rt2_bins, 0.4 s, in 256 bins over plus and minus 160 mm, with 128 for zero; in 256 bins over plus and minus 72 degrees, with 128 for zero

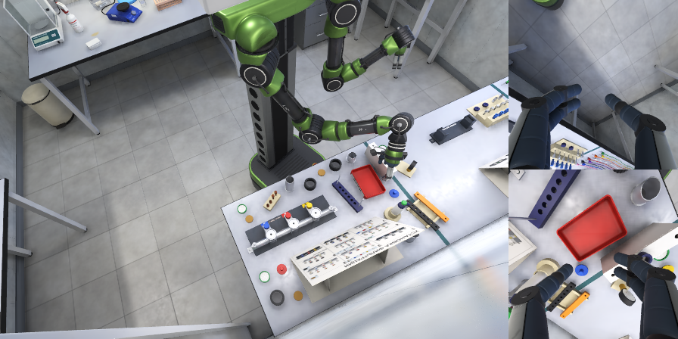R 579 -5 140, 0 -1 -100, -63 78 -1, 59, tips 0 -39 146, 12 38 147, -12 38 147. L 252 553 153, 9 18 -98, -51 86 11, 34, tips 0 26 145, 12 -25 146, -12 -25 146. Base. Camera 704 -709 1218, -42 25 -87, 66 74 -10

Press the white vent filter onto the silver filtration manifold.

0 130 196 112 128 128 142 135 128 128 128 128 128 128 128 128 128 128 128 128 128 128 128 186 128 128 128 128 128 128 128 128 128 128 128 128
